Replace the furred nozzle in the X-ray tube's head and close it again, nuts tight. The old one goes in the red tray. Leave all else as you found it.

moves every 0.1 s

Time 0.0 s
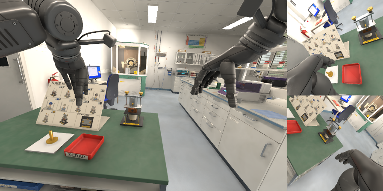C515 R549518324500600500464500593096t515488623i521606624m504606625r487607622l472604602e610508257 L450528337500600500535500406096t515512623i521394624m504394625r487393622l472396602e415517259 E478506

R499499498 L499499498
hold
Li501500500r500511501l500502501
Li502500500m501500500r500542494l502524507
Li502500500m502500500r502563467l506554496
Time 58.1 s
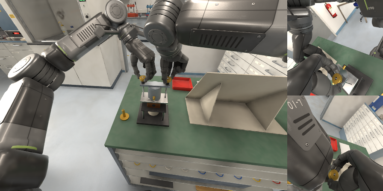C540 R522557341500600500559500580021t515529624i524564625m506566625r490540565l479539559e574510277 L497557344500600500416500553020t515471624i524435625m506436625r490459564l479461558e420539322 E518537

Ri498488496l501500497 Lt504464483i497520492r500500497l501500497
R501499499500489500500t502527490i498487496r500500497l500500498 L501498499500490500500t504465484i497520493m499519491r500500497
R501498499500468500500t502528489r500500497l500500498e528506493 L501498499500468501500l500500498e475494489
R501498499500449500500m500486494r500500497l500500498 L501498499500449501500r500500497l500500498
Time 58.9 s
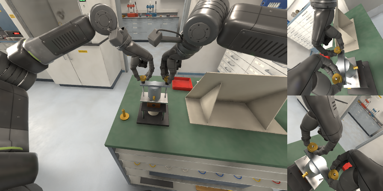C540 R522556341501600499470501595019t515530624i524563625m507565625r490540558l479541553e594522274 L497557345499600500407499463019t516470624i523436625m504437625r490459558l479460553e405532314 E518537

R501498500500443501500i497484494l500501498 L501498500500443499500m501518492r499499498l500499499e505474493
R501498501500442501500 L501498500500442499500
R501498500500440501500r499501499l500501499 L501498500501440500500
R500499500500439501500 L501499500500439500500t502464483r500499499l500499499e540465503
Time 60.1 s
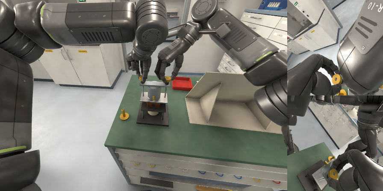C540 R522556341500600501404500471019t517530624i524564625m505564625r490543556l478542551e575537288 L497556345500600501536501407019t513471624i524438625m506437626r490457556l478458551e427510313 E518537

R499499499499502499500t499521493i498489497m500491497 L500498499499502500500t503478493i498509497m500510496
R499499499499504499500t500502500i500499500m500499500 L500498499500505500500t500498500i499501500m500501500
R498499499500510500500t500499500i500501500m500501500 L500499499500510500500t499501500i499499500m500499500e492500498
R499499499500518500500t500499500i500502500m500501500 L500499499500517500500t499501500i500499500m500499500
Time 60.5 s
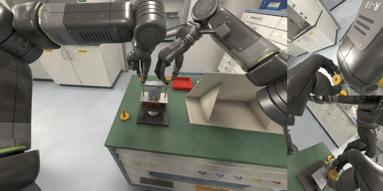C540 R522556341500600500403500476022t518527625i524565625m505564625r490543556l478542551e576537288 L498556345500600501530501405022t513474624i524436625m506436626r490457556l478458551e426510313 E518537

R500500499500533499500t500500499m500502499 L500499499499532500500t499501499i500498499m500498499
R500500498500547499500t500499500i500502500m500503500e542500482 L500499498499547500500t499501499i500497500m500497500
R499499498500556500500t499495500i500505500m500505500r500499502l500499501 L499499499500556500500t500504499i500494500m500493499r500501502l500501501e455529496
R499498497500559501500t498495500r500498506l501498505 L499499498500559500500t502503500m500495500r500502506l501502505
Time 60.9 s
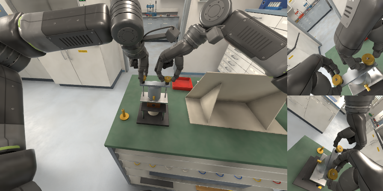C540 R522556341502600500405501531028t517525625i524569625m505568625r490543556l478542551e590537281 L497556344499600499476499403029t512476624i524433625m506432625r490458556l478458551e413517311 E518537

R499497498500558501500t498497500i500502500m501503500r500499504l500499504 L500498498500558499500t502502501r500501504l500501504
R500499498500556501500t499500500m501501500r500497504l500499503e510470483 L500499499500557499500t502500501r500502504l501502504
R500499499501556501500r500498504l500500502 L501499500500556499500t501499500r500501505l501502503
R501499499501556501500 L501499500500556500500t501499500l501501503e501522509
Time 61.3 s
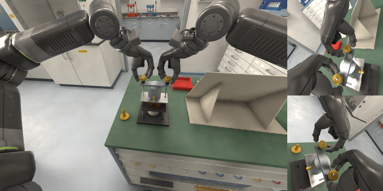C540 R522556341501600500452501588033t516523625i524571625m506570625r490540562l478540556e596526275 L497556344499600500416499446033t514478624i524430625m506429625r490460562l479461556e405529312 E518537

R500498499500557501500l500500502 L501499499500557500500r500499503
R500498499500559500500r500500502e463465502 L501499499500559500500r500500502l500500501
R500499499500559500500l500500502 L500500499500559499500r500500501l500500501
R501499499500558500500r500501501 L501499499500558499500l500500501e538508520
